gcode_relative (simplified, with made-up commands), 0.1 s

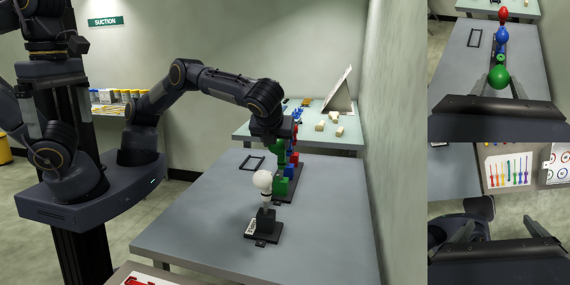R 271 -331 1159, 0 0 -100, 0 -100 0, 110. L 606 87 1013, -1 70 -72, 100 1 -1, 50. Base. Camera 769 -735 1294, -38 87 -31, 92 39 -4

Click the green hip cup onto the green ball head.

T2 G91 G1 X0.6 Y2.5 Z-1.2 A0.0 B0.0 C0.0 S40.0
